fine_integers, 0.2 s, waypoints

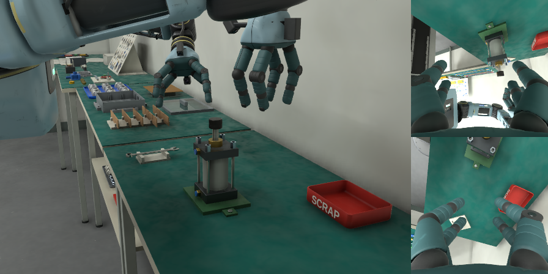R 445 -155 231, 0 -1 -100, 92 39 0, 45, tips 19 -30 131, 19 31 132, -19 31 132, -19 -31 132. L 401 153 182, -26 -72 -64, 91 -41 10, 100, tips 19 58 131, 19 -58 132, -19 -58 132, -19 58 132. Base. Camera 120 -714 359, 35 89 -29, 93 -36 -1
44457,-15511,23107,17291,26149,-39,4481,1857,-3016,13127,1857,3085,13152,-1857,3084,13152,-1857,-3088,13151,40143,15327,18218,20897,12778,-8896,10013,1857,5833,13094,1857,-5800,13165,-1857,-5800,13165,-1857,5780,13161,0,0,0

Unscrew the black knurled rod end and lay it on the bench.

40649,-10022,23795,24852,19156,-62,3815,1857,-2766,13071,1857,2737,13088,-1857,2736,13088,-1857,-2740,13087,40672,9198,14082,15205,13600,-11018,10188,1857,5888,13078,1857,-5934,13100,-1857,-5934,13099,-1857,5914,13096,-14,-35,0
